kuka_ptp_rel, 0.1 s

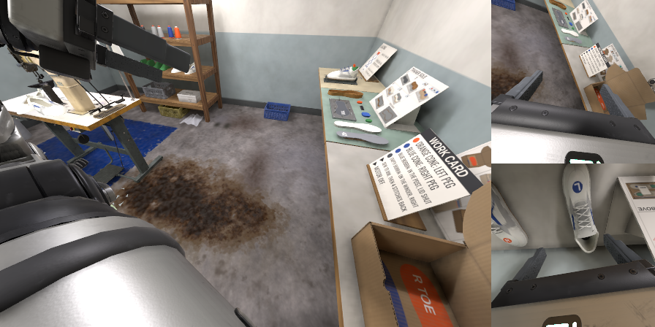R joints 85 71 -87 72 83 -85 61, 468 -533 200, 6 -11 -99, 86 51 -1, 110. L joints -16 69 94 144 -64 94 47, 252 304 488, 82 -31 -48, -17 -93 31, 110. Torso joints 473. Base. Head 37 43. Camera 107 49 550, 58 43 -69, 60 -80 0

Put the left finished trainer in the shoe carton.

R: PTP_REL {A1 -0.03, A2 0.34, A3 0.03, A4 0.31, A5 0.01, A6 0.01, A7 -0.03}
L: PTP_REL {A1 -0.05, A2 0.05, A3 -0.11, A4 0.05, A5 -0.12, A6 -0.15, A7 0.04}
SET_base({forward 0.6, left 0.0, turn_left 0.24})
